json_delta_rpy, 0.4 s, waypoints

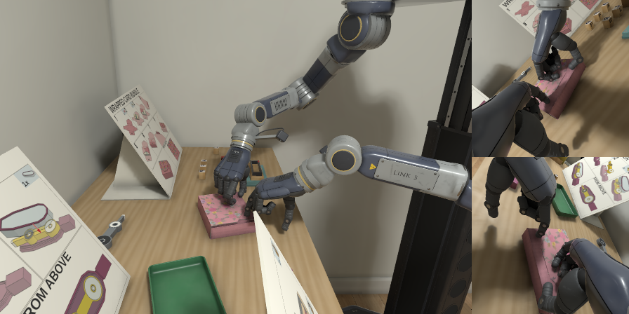R 435 -181 30, 0 1 -100, 71 70 0, 15, tips 17 26 106, 17 69 107, 6 43 74, -10 41 66, -21 39 60. L 403 -70 38, 14 -11 -98, -77 62 -18, 53, tips 15 0 125, 15 -93 125, 6 -44 74, -10 -40 66, -21 -39 59. Base. Camera 702 508 430, -33 -88 -35, -94 35 2

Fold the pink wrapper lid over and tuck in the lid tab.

{"right": {"position": {"x": -9.3, "y": -24.7, "z": 41.0}, "rotation": {"roll": -0.2, "pitch": 0.2, "yaw": 0.1}, "grip": 0.43, "thumb": {"thumb_x": -2.7, "thumb_y": -17.3, "thumb_z": 11.0}, "index": {"index_x": -2.5, "index_y": 17.7, "index_z": 11.0}, "middle": {"middle_x": 0.0, "middle_y": 0.0, "middle_z": -0.3}, "ring": {"ring_x": 0.0, "ring_y": 0.2, "ring_z": 0.1}, "little": {"little_x": 0.2, "little_y": 0.5, "little_z": -0.5}}, "left": {"position": {"x": -8.2, "y": 23.1, "z": 39.1}, "rotation": {"roll": 0.2, "pitch": 0.2, "yaw": 0.1}, "grip": 0.63, "thumb": {"thumb_x": 0.0, "thumb_y": 5.0, "thumb_z": 0.0}, "index": {"index_x": 0.0, "index_y": -5.4, "index_z": -0.3}, "middle": {"middle_x": 0.0, "middle_y": -0.1, "middle_z": -0.5}, "ring": {"ring_x": 0.0, "ring_y": 0.0, "ring_z": 0.3}, "little": {"little_x": 0.2, "little_y": 0.0, "little_z": 0.1}}}
